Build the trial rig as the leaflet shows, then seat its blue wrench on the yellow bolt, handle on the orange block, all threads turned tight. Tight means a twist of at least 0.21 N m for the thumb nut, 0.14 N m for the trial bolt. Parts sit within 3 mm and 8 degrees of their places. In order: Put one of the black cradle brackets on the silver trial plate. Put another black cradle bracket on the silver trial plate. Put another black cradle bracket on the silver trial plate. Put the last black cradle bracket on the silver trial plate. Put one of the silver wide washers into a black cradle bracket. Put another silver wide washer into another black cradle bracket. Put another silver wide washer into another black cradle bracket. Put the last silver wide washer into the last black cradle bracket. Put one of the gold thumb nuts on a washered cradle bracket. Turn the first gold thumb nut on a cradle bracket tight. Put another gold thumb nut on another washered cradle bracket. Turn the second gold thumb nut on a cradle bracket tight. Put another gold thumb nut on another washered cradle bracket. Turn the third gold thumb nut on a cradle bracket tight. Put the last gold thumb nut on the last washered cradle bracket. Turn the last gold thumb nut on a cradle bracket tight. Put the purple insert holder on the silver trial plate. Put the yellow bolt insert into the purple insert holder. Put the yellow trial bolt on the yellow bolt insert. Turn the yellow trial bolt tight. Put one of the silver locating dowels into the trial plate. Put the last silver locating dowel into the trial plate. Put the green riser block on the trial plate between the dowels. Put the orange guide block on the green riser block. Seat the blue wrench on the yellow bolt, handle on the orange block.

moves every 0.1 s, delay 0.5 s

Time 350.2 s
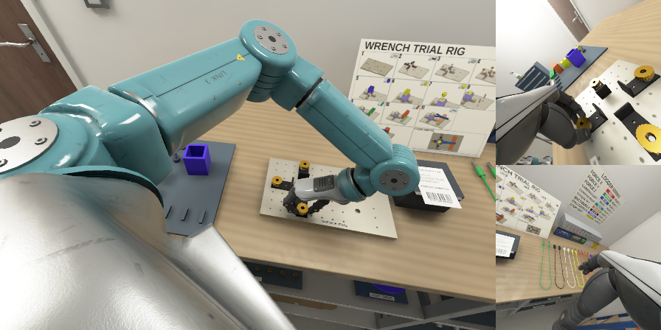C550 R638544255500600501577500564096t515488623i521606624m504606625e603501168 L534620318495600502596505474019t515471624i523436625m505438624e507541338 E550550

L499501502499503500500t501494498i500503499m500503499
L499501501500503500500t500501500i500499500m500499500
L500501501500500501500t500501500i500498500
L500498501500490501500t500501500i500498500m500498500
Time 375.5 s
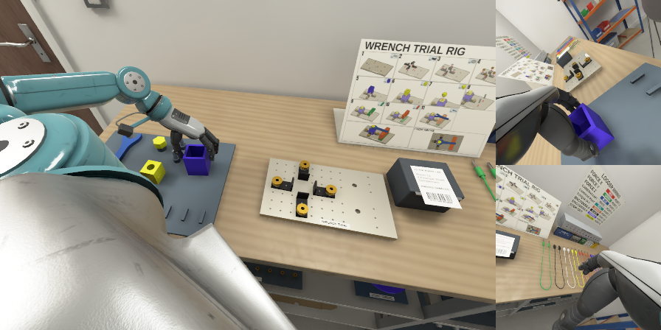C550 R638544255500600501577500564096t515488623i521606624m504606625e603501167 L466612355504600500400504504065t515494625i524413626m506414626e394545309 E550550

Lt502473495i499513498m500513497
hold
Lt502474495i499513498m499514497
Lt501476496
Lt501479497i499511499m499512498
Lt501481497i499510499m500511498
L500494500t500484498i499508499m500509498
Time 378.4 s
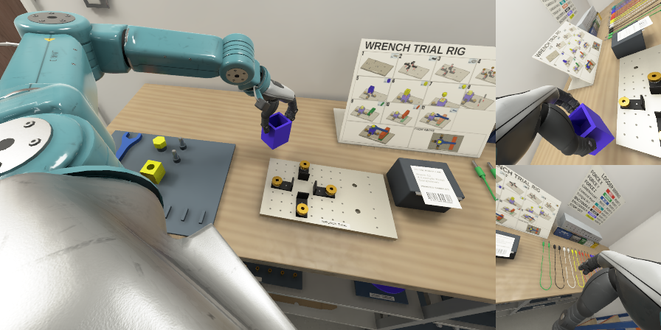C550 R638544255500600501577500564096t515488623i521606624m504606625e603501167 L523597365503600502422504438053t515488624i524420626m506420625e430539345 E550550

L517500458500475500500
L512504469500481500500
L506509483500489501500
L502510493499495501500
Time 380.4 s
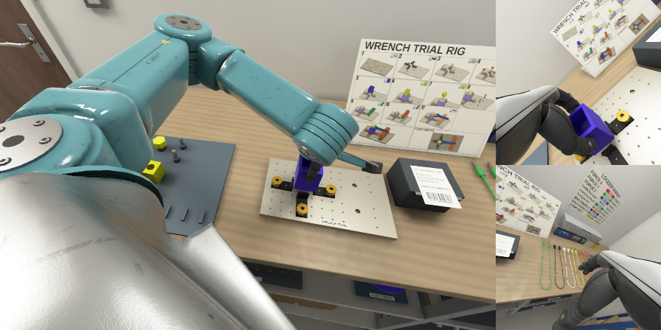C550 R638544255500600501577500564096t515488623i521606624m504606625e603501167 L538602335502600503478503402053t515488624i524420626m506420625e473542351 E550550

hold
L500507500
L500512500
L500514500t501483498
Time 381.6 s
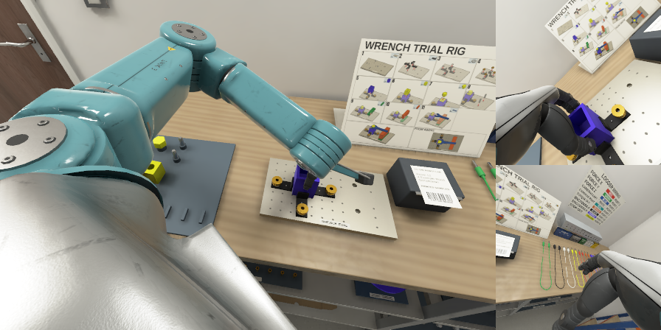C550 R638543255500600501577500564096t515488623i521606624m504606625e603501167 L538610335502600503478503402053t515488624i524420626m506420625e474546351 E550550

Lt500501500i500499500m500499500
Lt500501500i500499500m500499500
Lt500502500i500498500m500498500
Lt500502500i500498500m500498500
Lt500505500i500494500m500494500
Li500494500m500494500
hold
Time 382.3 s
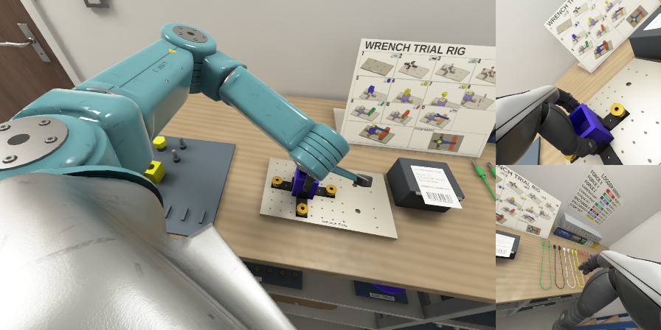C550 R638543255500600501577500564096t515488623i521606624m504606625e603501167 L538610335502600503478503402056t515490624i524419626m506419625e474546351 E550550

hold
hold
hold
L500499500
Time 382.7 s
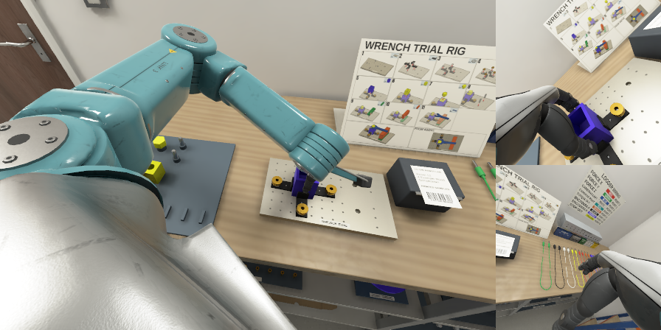C550 R638543255500600501577500564096t515488623i521606624m504606625e603501167 L538611335502600503478503402065t515494624i524414626m506414625e474546351 E550550

hold
L500499500
L500499500
hold
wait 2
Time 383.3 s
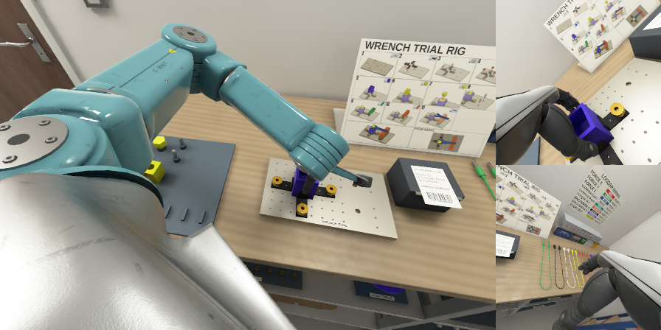C550 R638543255500600501577500564096t515488623i521606624m504606625e603501167 L538610335502600503478503402068t515495624i524412626m506412625e474546351 E550550

L500489500
L499478502
L491474511500504500500
L482476522500509501500e459482504
L472484534500514500500e437485500
L465493541500518500500
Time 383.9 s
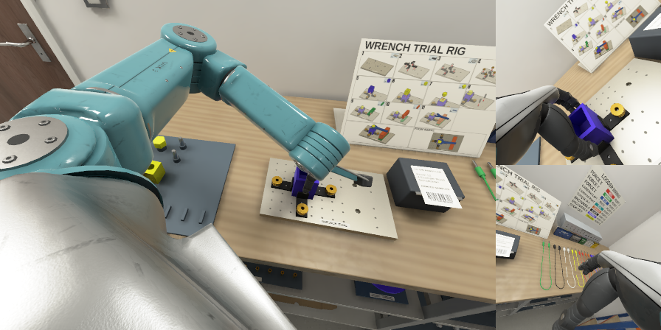C550 R638543255500600501577500564096t515488623i521606624m504606625e603501167 L538610335502600503478503402068t515495624i524412626m506412625e474545351 E550550

L460498543500520500500
L458499543500520500500
L458500539500520500500
L458500534500521500500
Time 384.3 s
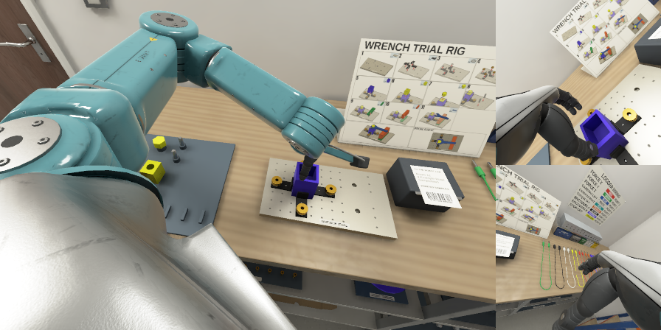C550 R638544255500600501577500564096t515488623i521606624m504606625e603501167 L533599342502600503470503405068t515495624i524412626m506412625e457539352 E550550

L459500527501520500500
L460500522501519500500
L462500516500518500500e471503475
L463500512500518500500e476503477
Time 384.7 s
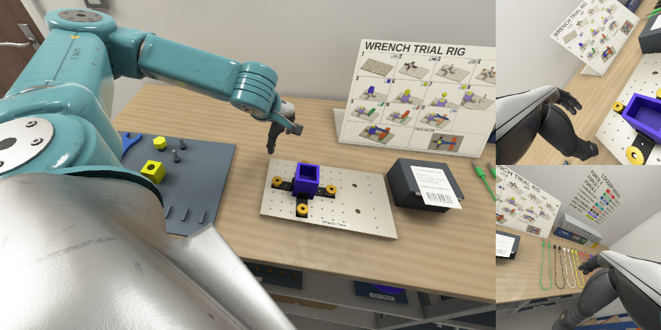C550 R638544255500600501577500564096t515488623i521606624m504606625e603501167 L516599360502600502444503417068t515495624i524412626m506412625e425539343 E550550

L462501506500518500500e479504477
L461500501500518500500
L459500495500519500500
L456500491500520500500
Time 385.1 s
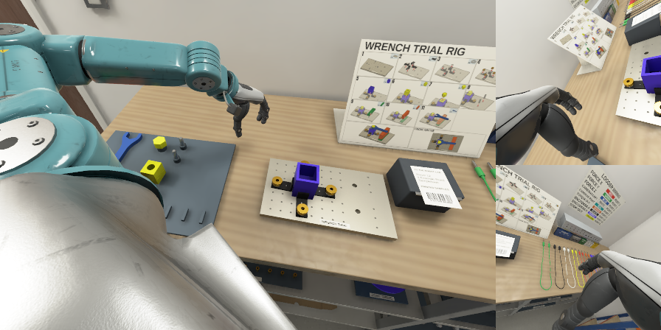C550 R638544255500600501577500564096t515488623i521606624m504606625e603501167 L499599371503600502423504436068t515495624i524412626m506412625e409540330 E550550

L452500484500521500500e481509469
L448500477500522501500e482512466
L448500471500523501500
L449500468500522501500
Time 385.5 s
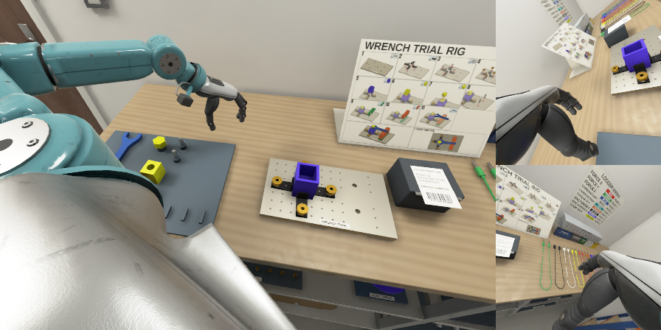C550 R638544255500600501577500564096t515488623i521606624m504606625e603501167 L482599373504600501409504458068t515495624i524412626m506412625e400541320 E550550

L451501466499521500500
L454504465499520501500
L463513471499516501500e494506476
L473521478499512501500
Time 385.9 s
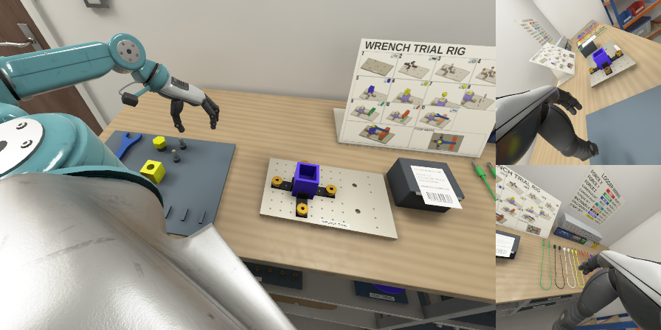C550 R638543255500600501577500564096t515488623i521606624m504606625e603501167 L461598365504600501401504487068t515495624i524412626m506412625e393545306 E550550

L485523488499507501500
L494520496
L499511500
L500504500
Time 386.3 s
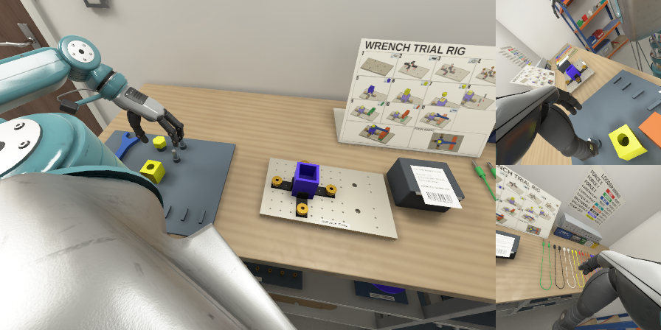C550 R638543255500600501577500564096t515488623i521606624m504606625e603501167 L441599351505600500401505516068t515495624i524412626m506412625e389547293 E550550

hold
hold
hold
L500507500t501494500i500504500m500505500
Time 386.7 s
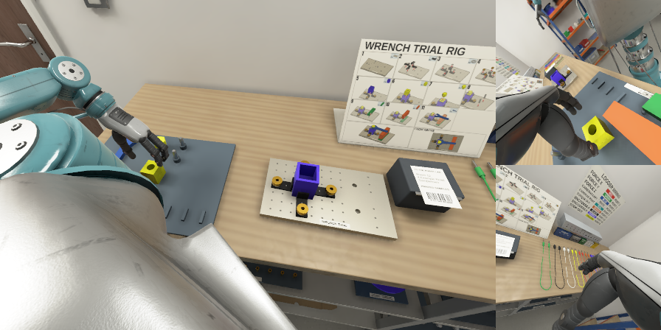C550 R638544255500600501577500564096t515488623i521606624m504606625e603501167 L436608347505600499403505524068t515495624i524412626m506412625e388549292 E550550

L500515499501500501500
L500517499t500494500i500504500m500505500
L500514499t500496500i500505500m500504500
L500508500t500497500i500501500m500502500
Lt501488499i500505500m500506499
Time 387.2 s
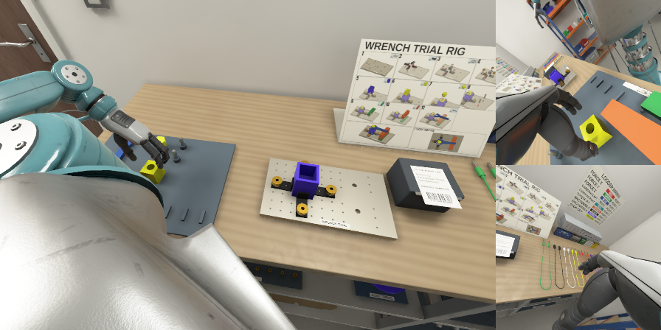C550 R638544255500600501577500564096t515488623i521606624m504606625e603501167 L436609347504600499403505524068t515495624i524412626m506412625e389549292 E550550

Lt500498500i500501500m500501500
Lt500491499i500507499m500505499
Lt499505501i500500499m500498501
Li500499500m500498500
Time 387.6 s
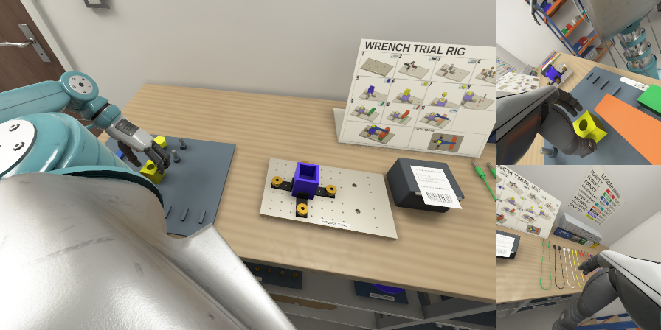C550 R638544255500600501577500564096t515488623i521606624m504606625e603501167 L436615347504600499403504524055t515488624i524418626m506418625e389551292 E550550

Lt500499500i500502500m500502500
Lt500495500i500507501m500506500
Li500510500m500510500
Lt500495500i500505500m500505500
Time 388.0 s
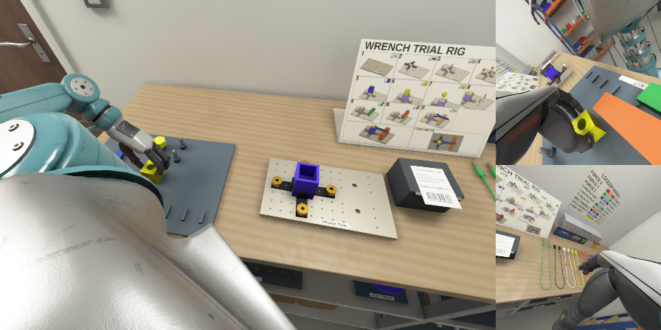C550 R638544255500600501577500564096t515488623i521606624m504606625e603501167 L436616347503600499403504524044t516481624i524422625m506422625e389551292 E550550

Lt500499500i500501500m500504500
Lt501493498i500503499m500501499
Lt501485497i499507499m500505498
Lt501479495i499510498m500508497
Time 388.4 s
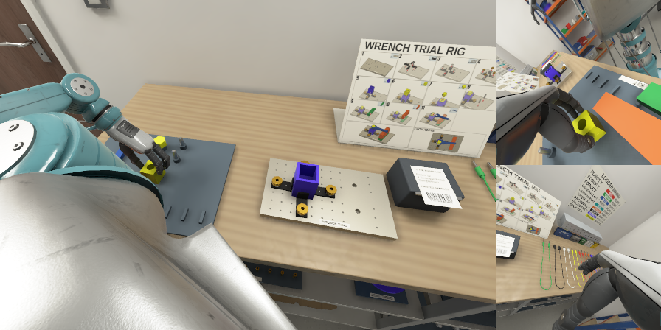C550 R638544255500600501577500564096t515488623i521606624m504606625e603501167 L436616347503600500403504524041t515481624i524426625m506425625e389551292 E550550

Lt501481496
Lt502481495i499511497m500510497
hold
Li499511498
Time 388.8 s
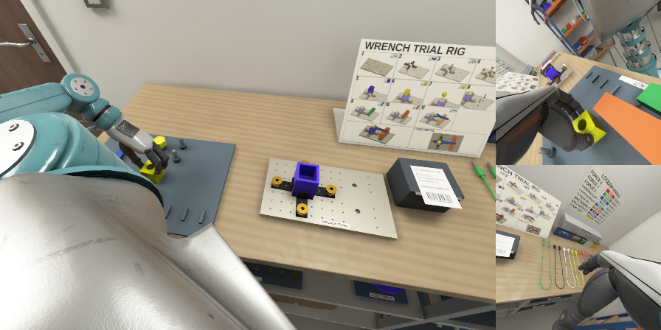C550 R638544255500600501577500564096t515488623i521606624m504606625e603501167 L436616347503600500403503524037t515480624i524428625m506428625e389551292 E550550

hold
L500498500
L500489500
L500478500
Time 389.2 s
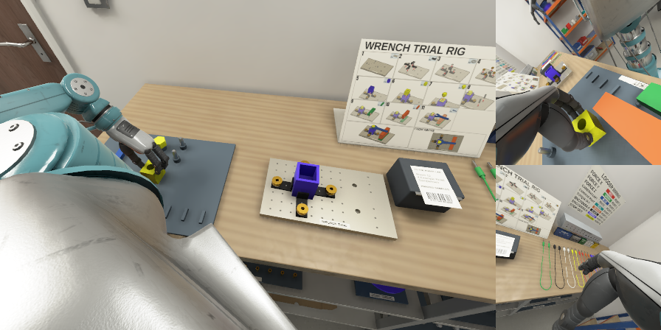C550 R638544255500600501577500564096t515488623i521606624m504606625e603501167 L436616347503600499403503524035t515478624i524429625m506428625e389551292 E550550

L500464500
L503454499e498490496
L517455497
L534464496
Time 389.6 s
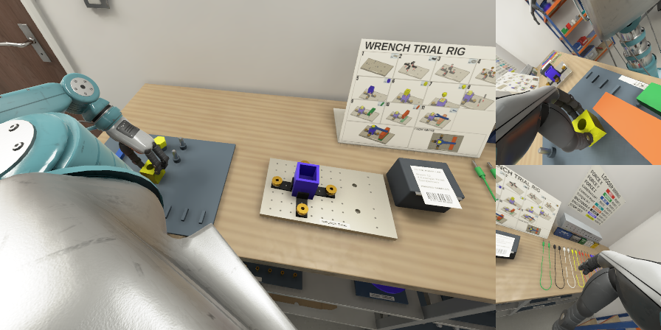C550 R638544255500600501577500564096t515488623i521606624m504606625e603501167 L436615347504600500403504524035t515478624i524429625m506428625e389550292 E550550

L550480495
L559493494499499500500
L562499494
L562500493500499499500e513499535
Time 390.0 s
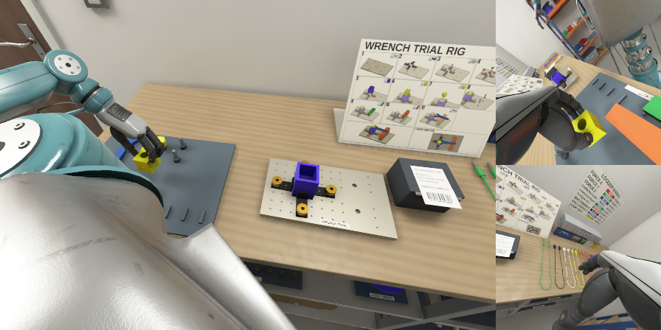C550 R638544255500600501577500564096t515488623i521606624m504606625e603501167 L437599347503600500403503524035t515478624i524429626m506428625e388546291 E550550

L562500493
L563500493
L564500493500499499500
L563501493
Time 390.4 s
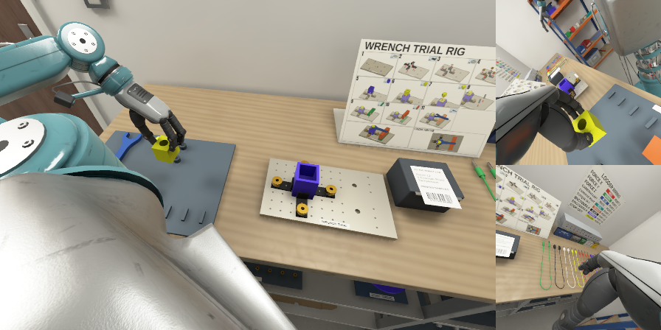C550 R638544255500600501577500564096t515488623i521606624m504606625e603501167 L459591344503600499403503524035t515478624i524429626m506428625e390543301 E550550

L563500493501499499500
L563500494501499499500
L563500494e552495542
L562500493500499499500e556494537
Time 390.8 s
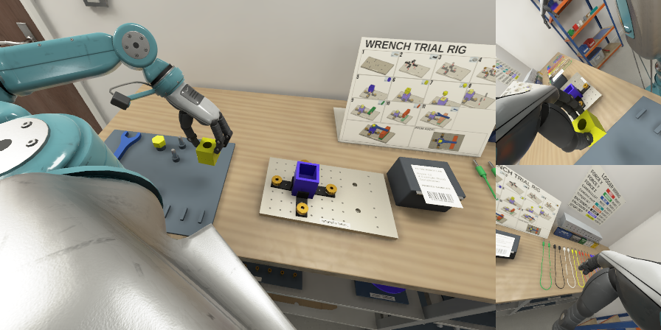C550 R638543255500600501577500564096t515488623i521606624m504606625e603501167 L485590341503600499403503523035t515478624i524429626m507428625e400540320 E550550

L557500494e554495529
L549501496501499499500e548496521
L534503498e533498512
L520505499
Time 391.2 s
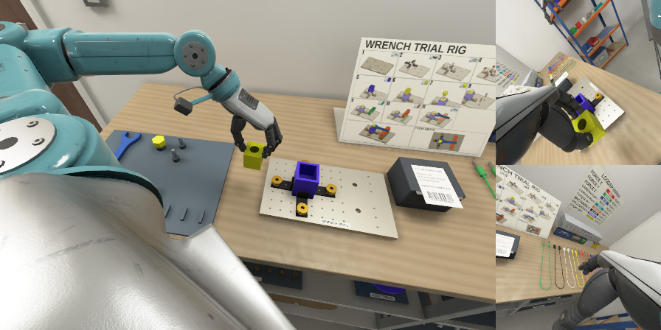C550 R638543255500600501577500564096t515488623i521606624m504606625e603500167 L511590338503600499402503522035t515478624i524429626m507428625e419538339 E550550

L508504500
hold
hold
L500500500
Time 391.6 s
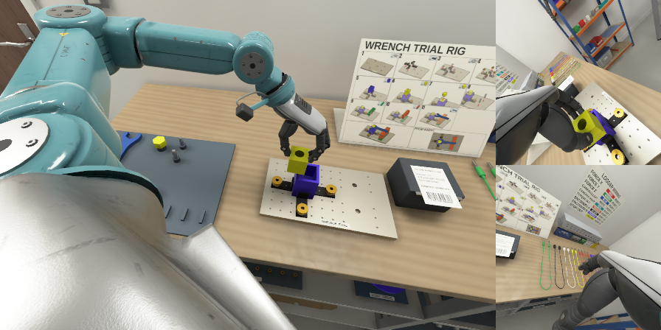C550 R638544255500600500577500564096t515488623i521606624m504606625e603501167 L534591335503600499402503521035t515478624i524429626m507428625e439537349 E550550

hold
hold
hold
L500502500499499500500
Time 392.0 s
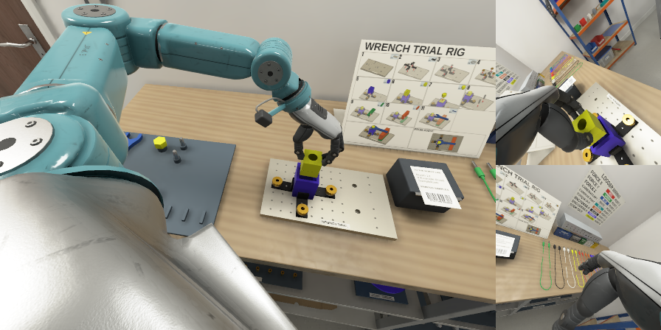C550 R638544255500600501577500564096t515488623i521606624m504606625e603501167 L538593335503600499402503521035t515478624i524429626m507428625e442538349 E550550

L501505501498499501500
L501506501498499501500
L500506500
L500505500
L500504500
L500503500
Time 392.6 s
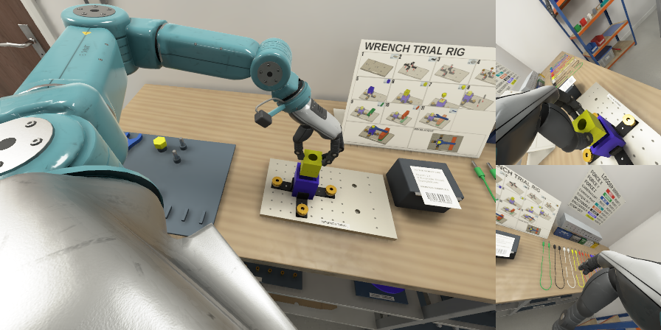C550 R638544255500600501577500564096t515488623i521606624m504606625e603501167 L538594335503600499402504520035t515478624i524429626m507428625e442538350 E550550

hold
hold
hold
L500505500
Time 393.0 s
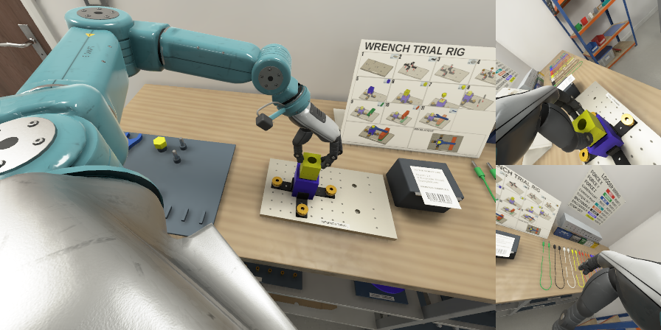C550 R638544255500600501577500564096t515488623i521606624m504606625e603501167 L538596335503600497402503519035t515478624i524429626m507428625e442539350 E550550

L500511500
L500514500
L500513500
L500511500
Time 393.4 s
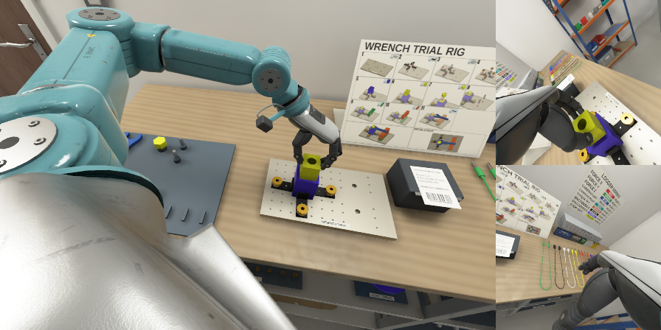C550 R638544255500600501577500564096t515488623i521606624m504606625e603501167 L538597335503600497402503519035t515478624i524429626m507428625e442539350 E550550

L500508500t503481496m499509498
L500505500
hold
L500500500
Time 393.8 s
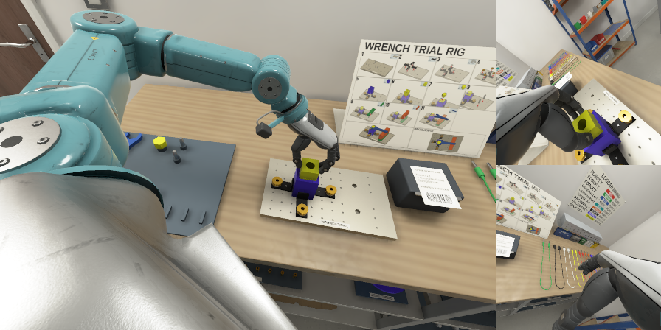C550 R638544255500600501577500564096t515488623i521606624m504606625e603501167 L538602335503600497402503519035t515478624i524429626m507428625e443541350 E550550

hold
hold
Lt501491499i499505499m500504499
Lt499500500i500501500m500501500
